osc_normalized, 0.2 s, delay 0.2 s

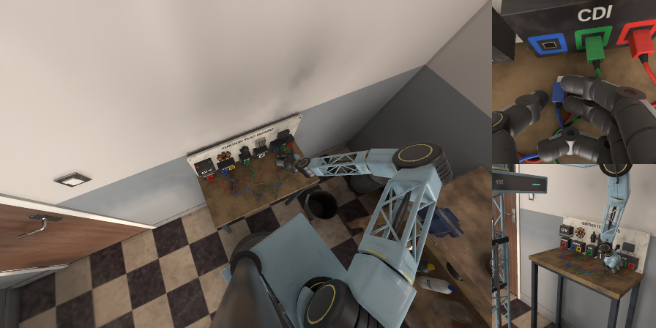R 475 552 17, 8 61 -79, 95 -29 -13, 20, tips 0 -47 176, 30 -7 164, 0 -4 167, -30 -25 125. Base. Head 56 66. Camera -27 253 1132, 23 34 -91, 83 -56 0

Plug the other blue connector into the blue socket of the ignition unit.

[0.000, 0.000, 0.000, 0.000, 0.000, 0.000, 1.00, 0.000, 0.034, -0.004, 0.000, 0.000, 0.000, 0.000, -0.007, -0.002, 0.000, 0.000, 0.000, 0.000, 0.000, 0.000, 0.000, 0.000]
